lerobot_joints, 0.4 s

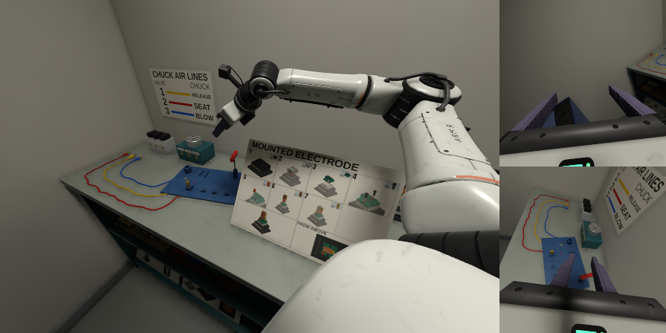R joints 129 65 -118 103 -104 55 25, 619 -358 1157, 75 1 -66, 21 -95 22, 42. L joints 9 73 59 129 -111 94 7, 398 491 1340, 94 21 -27, 11 -93 -34, 128. Torso joints 388. Base. Head -42 34. Camera 136 -59 1376, 62 -55 -56, -67 -74 0
{"right_j1.pos": 129.1, "right_j2.pos": 65.4, "right_j3.pos": -117.7, "right_j4.pos": 103.3, "right_j5.pos": -103.6, "right_j6.pos": 55.3, "right_j7.pos": 25.2, "right_grip.pos": 33, "left_j1.pos": 8.9, "left_j2.pos": 72.8, "left_j3.pos": 59.4, "left_j4.pos": 129.5, "left_j5.pos": -110.8, "left_j6.pos": 94.1, "left_j7.pos": 6.6, "left_grip.pos": 100, "t1.pos": 388.1, "forward.pos": 0.0, "left.pos": 0.0, "turn_left.pos": 0.0, "pan.pos": -41.9, "tilt.pos": 33.9}

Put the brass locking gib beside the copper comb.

{"right_j1.pos": 116.3, "right_j2.pos": 50.8, "right_j3.pos": -114.8, "right_j4.pos": 83.9, "right_j5.pos": -83.7, "right_j6.pos": 53.6, "right_j7.pos": 4.9, "right_grip.pos": 24, "left_j1.pos": 8.9, "left_j2.pos": 72.8, "left_j3.pos": 59.4, "left_j4.pos": 129.4, "left_j5.pos": -110.8, "left_j6.pos": 94.1, "left_j7.pos": 6.5, "left_grip.pos": 100, "t1.pos": 388.1, "forward.pos": 0.0, "left.pos": 0.0, "turn_left.pos": 0.0, "pan.pos": -41.8, "tilt.pos": 34.0}
